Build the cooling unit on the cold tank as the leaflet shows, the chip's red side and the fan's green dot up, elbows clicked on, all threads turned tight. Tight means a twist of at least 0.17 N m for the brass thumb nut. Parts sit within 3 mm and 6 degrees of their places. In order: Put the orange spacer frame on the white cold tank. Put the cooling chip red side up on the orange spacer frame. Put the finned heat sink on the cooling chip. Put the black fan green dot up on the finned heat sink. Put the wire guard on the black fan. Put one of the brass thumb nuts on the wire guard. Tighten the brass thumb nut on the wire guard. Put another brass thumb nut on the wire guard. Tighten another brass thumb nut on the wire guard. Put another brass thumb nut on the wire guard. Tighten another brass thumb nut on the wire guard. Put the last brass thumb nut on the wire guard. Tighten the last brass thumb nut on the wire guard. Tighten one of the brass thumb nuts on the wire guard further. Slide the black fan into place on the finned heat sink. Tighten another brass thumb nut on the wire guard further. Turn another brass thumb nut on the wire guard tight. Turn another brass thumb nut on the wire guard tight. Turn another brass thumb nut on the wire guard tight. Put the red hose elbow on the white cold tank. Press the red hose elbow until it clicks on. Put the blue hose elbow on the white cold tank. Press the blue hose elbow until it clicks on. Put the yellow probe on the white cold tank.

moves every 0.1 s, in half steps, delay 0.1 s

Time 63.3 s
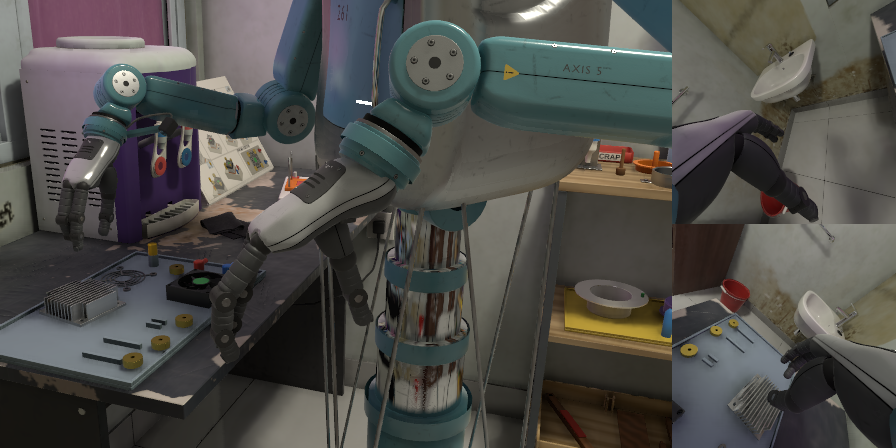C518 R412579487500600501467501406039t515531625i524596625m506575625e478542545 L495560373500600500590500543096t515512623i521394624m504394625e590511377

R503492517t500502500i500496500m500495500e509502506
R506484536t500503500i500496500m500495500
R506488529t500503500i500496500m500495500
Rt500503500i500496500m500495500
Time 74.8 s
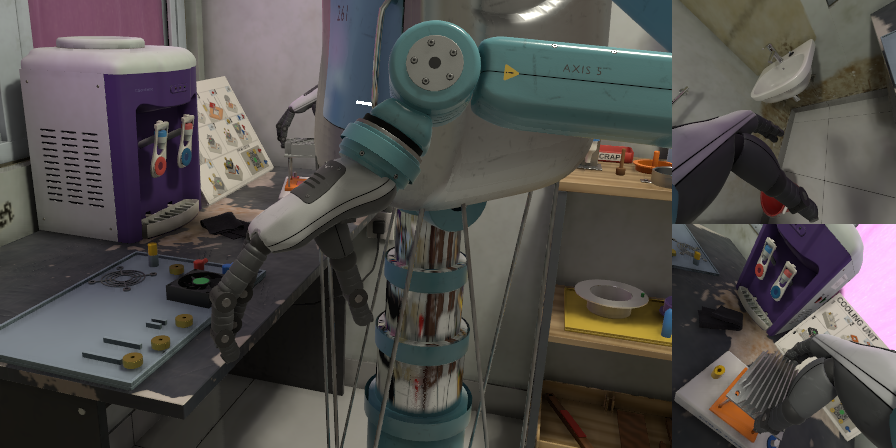C518 R483574638500600499400500500084t516498625i524597625m506596625e541517580 L495560373500600500590500543096t515512623i521394624m504394625e590512377

R500510500
R500510500
R500510500
R500510500
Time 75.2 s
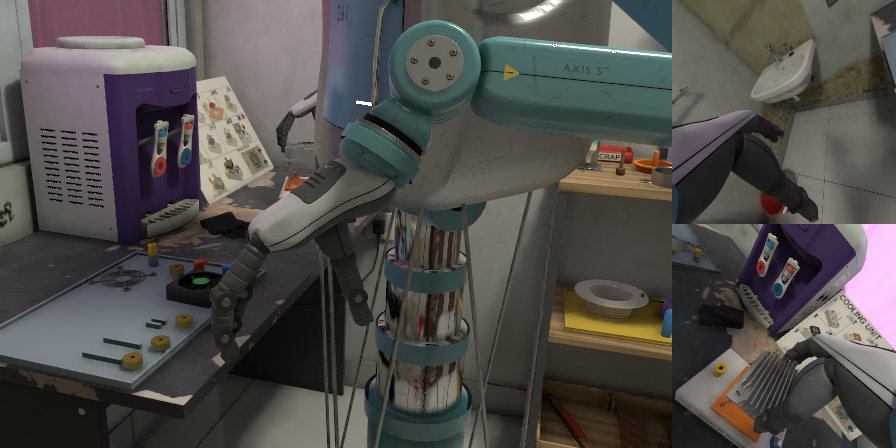C518 R483576638500600499400500500084t516498624i524597625m506596625e540517580 L495560373500600500590500543096t515512623i521394624m504394625e590512377

R500510500
R500510500
R500510500
R500510500
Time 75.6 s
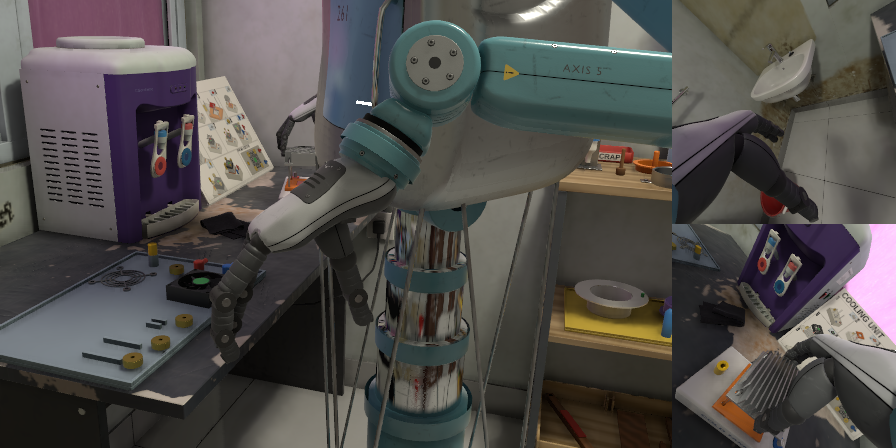C518 R483579638500600499400500500084t516498624i524597625m506596625e539518580 L495560373500600500590500543096t515512623i521394624m504394625e590512377

R500510500
R500510500
R500510500t500528500m500486500
R500510500
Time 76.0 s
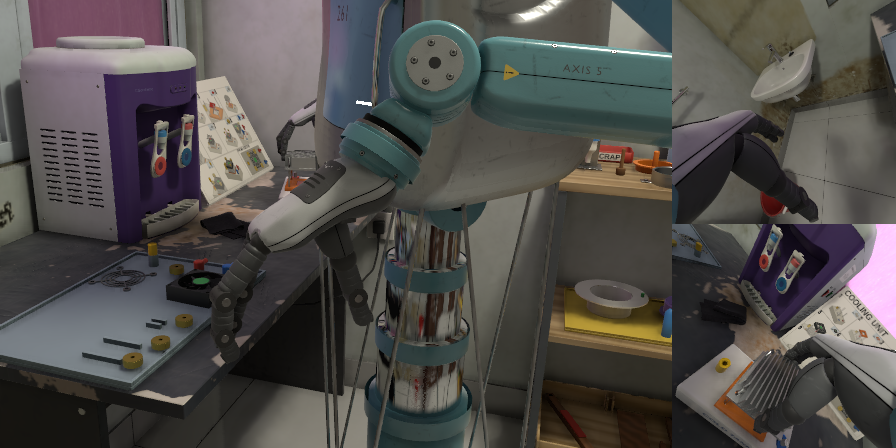C518 R483581638500600499400500500084t516498624i524597625m506596625e538519580 L495560373500600500590500543096t515512623i521394624m504394625e590512377

R500510500
R500510500
R500510500
R500510500
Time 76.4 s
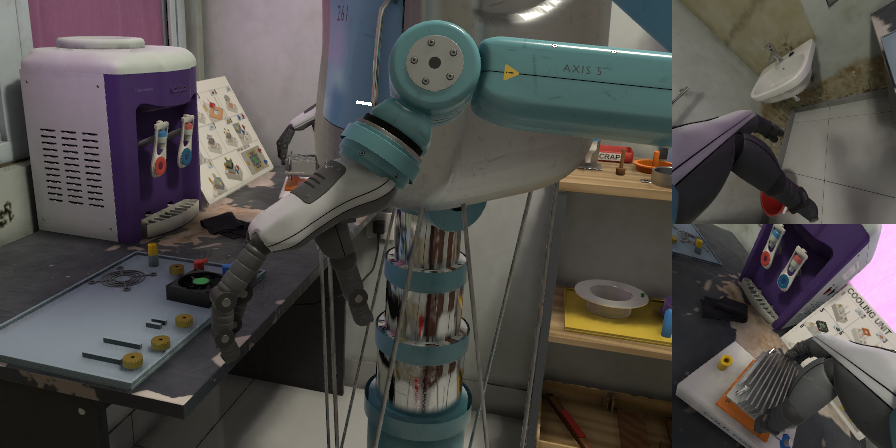C518 R483584638500600499400500500084t515498624i524596625m507596625e537520580 L495560373500600500590500543096t515512623i521394624m504394625e590512377

R500510500
R500510500
R499510498
R499510498
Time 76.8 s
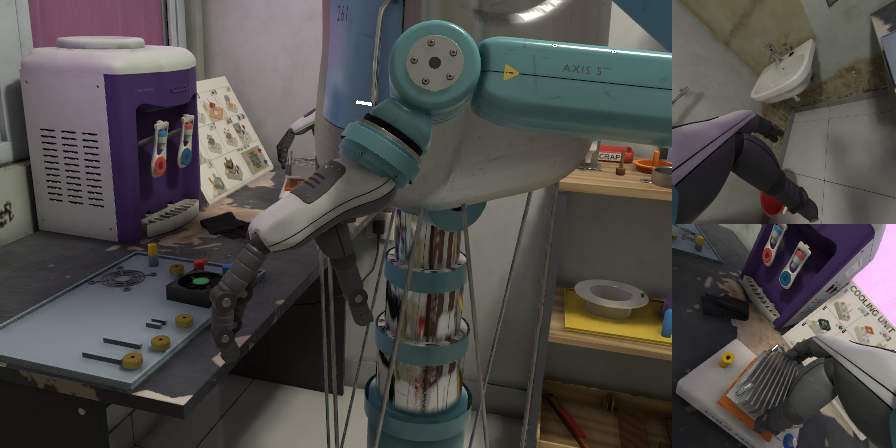C518 R483586638500600499400500500084t515498624i524596625m507596625e536521580 L495560373500600500590500543096t515512623i521394624m504394625e590512377

R500510500
R500510500
R500510500
R500510500
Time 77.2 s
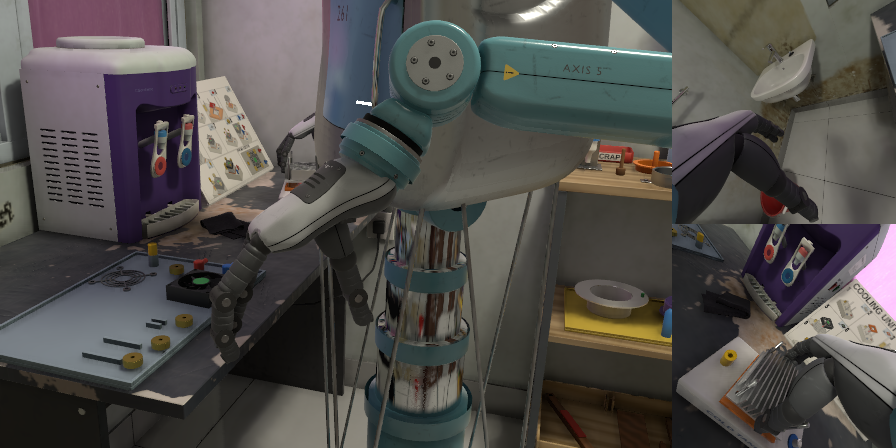C518 R483589638500600499400500500084t515498624i524596625m507596625e535522580 L495560373500600500590500543096t515512623i521394624m504394625e590512377

R500510500
R500510500
R500508500
R500504500
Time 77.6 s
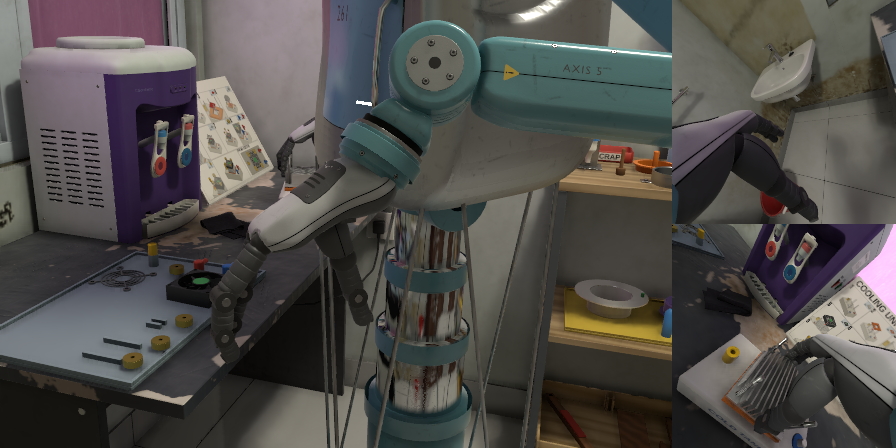C518 R483591638500600499400500500084t515498624i524596625m507596625e534522580 L495560373500600500590500543096t515512623i521394624m504394625e590512377

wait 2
R500502500t500517501i499490501m500492500
Rt500503500i500498500m500499500
Rt500499500i500501500m500501500
Rt500499500i500502500m500502500
Rt500499500i500502500m500502500
Rt500498500i500502500m500502500
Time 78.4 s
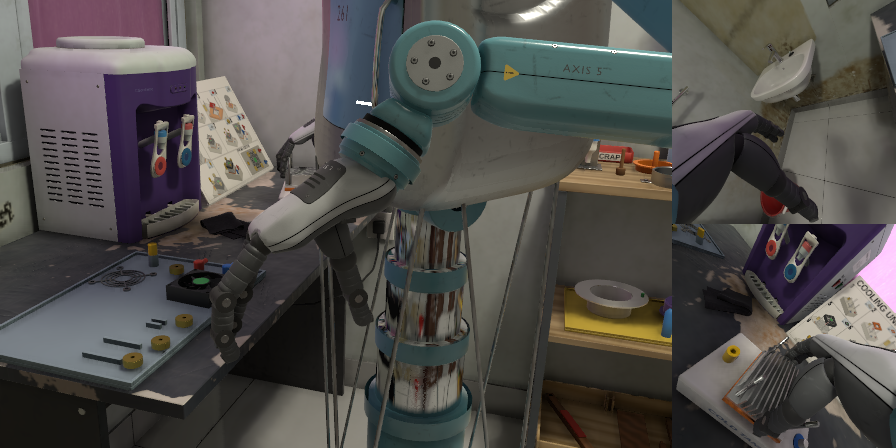C518 R483592638500600499400500500089t515495624i524599625m507599625e534523580 L495560373500600500590500543096t515512623i521394624m504394625e590512377

Rt500494499i500506499m500507500
Rt500493499i500506499m500507500
Rt500495499m500506500
Ri500502500
hold
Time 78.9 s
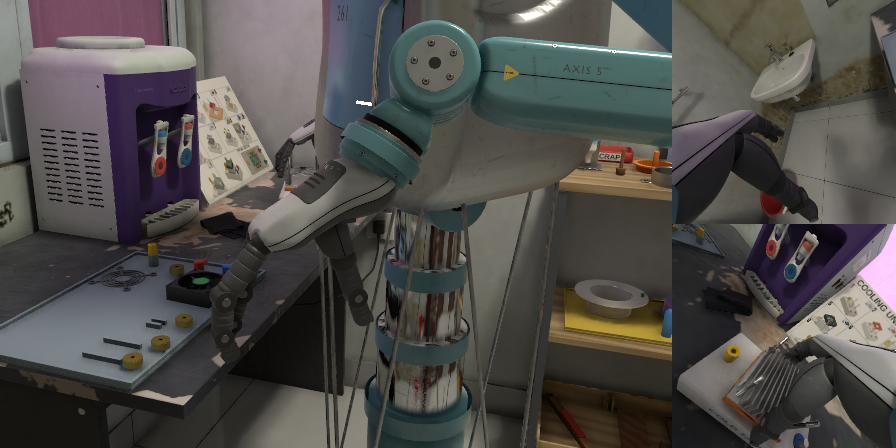C518 R483592638500600499400500500096t515488623i524605624m507606625e534523580 L495560373500600500590500543096t515512623i521394624m504394625e590512377

hold
hold
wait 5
R500488500t500503501i500497501m500497500
R502476499
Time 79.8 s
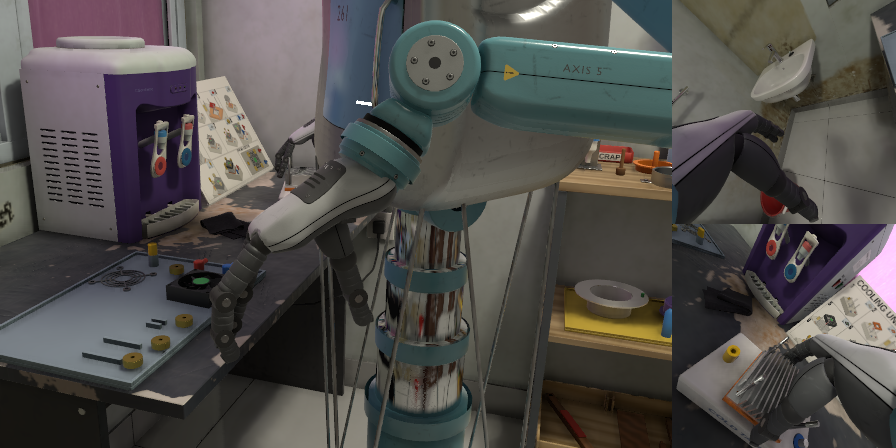C518 R483592638500600499400500500096t515488623i524606624m507606625e534523580 L495560373500600500590500543096t515512623i521394624m504394625e590512377

R502470499
R499466498500498500500
R488458488500486500500
R475450475500474500500
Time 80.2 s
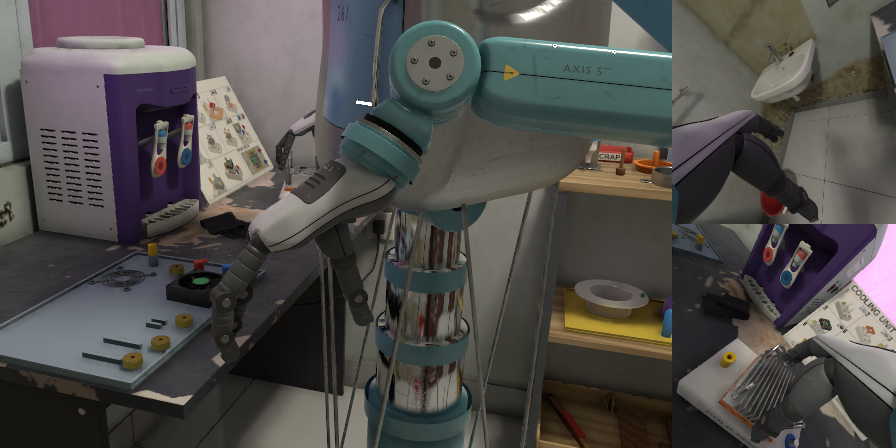C518 R483586638500600500400500499096t515490624i524603625m507603625e537521580 L495560373500600500590500543096t515512623i521394624m504394625e590512377

R460446454500464500500
R448446436498456501500
R444450424498450501500e495494510
R442454418498448501500
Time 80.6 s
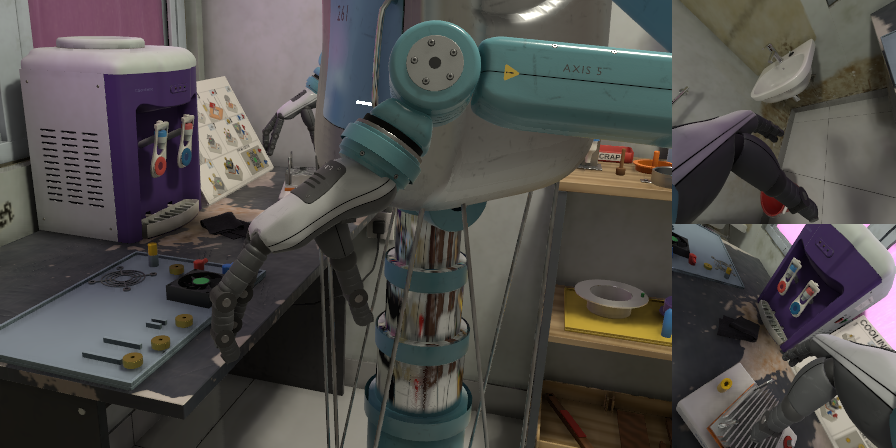C518 R475574629500600500403500474096t515490624i524603625m507603625e539517582 L495560373500600500590500543096t515512623i521394624m504394625e590512377

R444458413500448500500
R446462409499448498500
R449468407497448499500
R451472406498450501500
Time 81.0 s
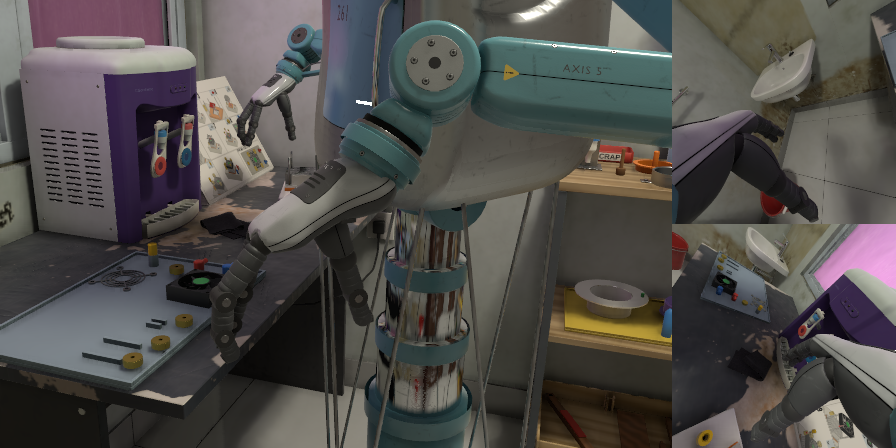C518 R463565610501600500420501440096t515490624i524603625m507603625e536516585 L495560373500600500590500543096t515512623i521394624m504394625e590511377

R453474402498450501500
R456478398498448501500
R462482397498448501500
R465486394498450501500
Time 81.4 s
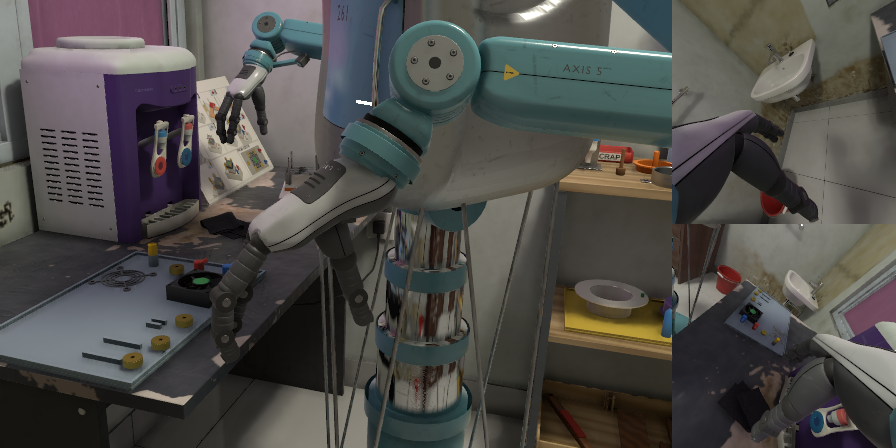C518 R454560589501600500449500414096t515490624i524603625m507603625e529516589 L495560373500600500590500543096t515512623i521394624m504394625e590511377

R470490394500450500500
R471494393500450500500
R476498393497448499500
R479504391497448499500
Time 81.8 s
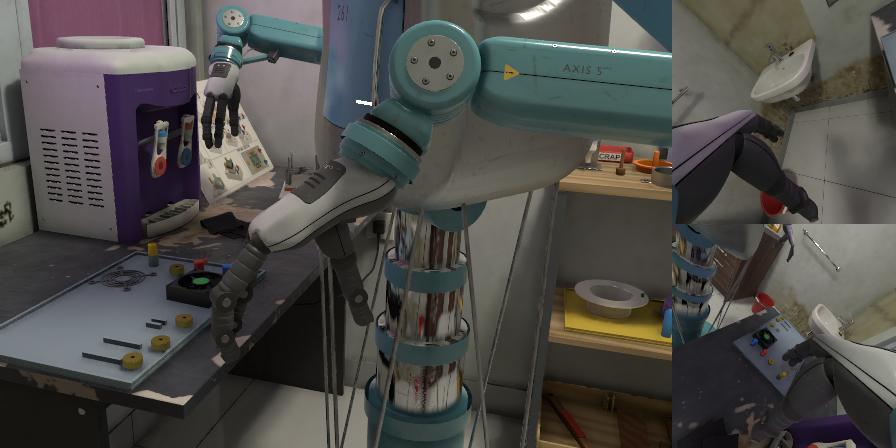C518 R447557566500600501484501401096t515490624i524603625m507603625e516517594 L495560373500600500590500543096t515512623i521394624m504394625e590511377

R484510390498450501500
R488516390498450501500e409516490
R494524391498450501500e406520478
R498532393498450501500e408522465
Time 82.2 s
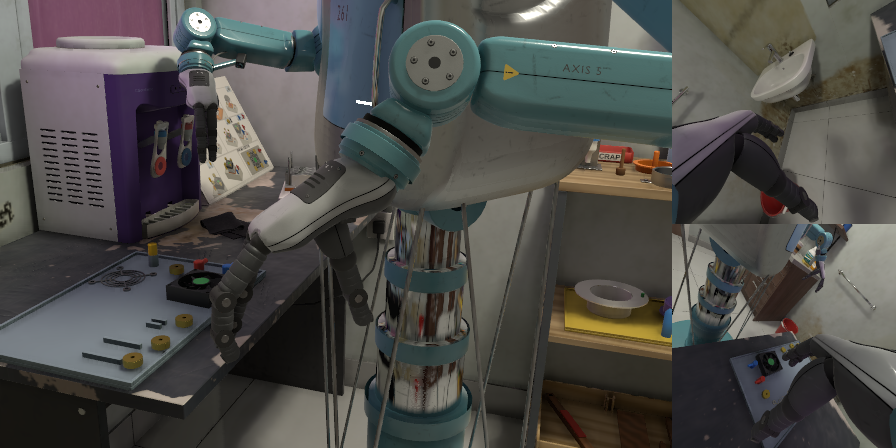C518 R444559542501600500523500403096t515490624i524603625m507603625e497519594 L495560373500600500590500543096t515512623i521394624m504394625e590512377

R502542397497450499500e416528451
R505550401497450499500e426538433
R509560408498450501500
R511568415498450501500
